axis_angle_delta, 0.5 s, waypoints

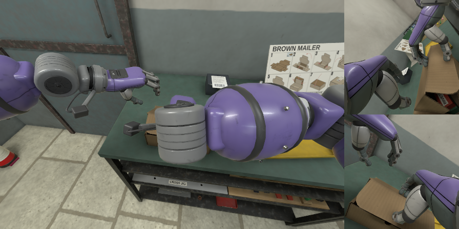R 432 46 157, 27 7 -96, 96 -3 26, 46, tips 15 16 124, 21 77 125, 4 78 125, -13 78 122. L 488 147 195, 43 -24 -87, -43 79 -43, 46, tips 15 -17 124, 21 -78 126, 4 -77 125, -12 -77 122. Base. Head 10 46. Camera 166 13 465, 68 12 -72, 17 -99 0

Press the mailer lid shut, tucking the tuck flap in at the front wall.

right position: 0.0 0.0 0.0; rotation: 0.11 0.80 0.59 0.1; gripper: 4.5; thumb: 0.0 0.0 0.0; index: 0.0 0.0 0.0; middle: -0.1 -0.1 0.0; ring: 0.0 0.0 0.0
left position: 1.9 -1.7 -1.0; rotation: 0.35 0.66 -0.67 7.0; gripper: 4.6; thumb: 0.0 0.0 0.0; index: 0.0 0.0 0.0; middle: 0.0 0.0 0.0; ring: 0.0 0.0 0.0
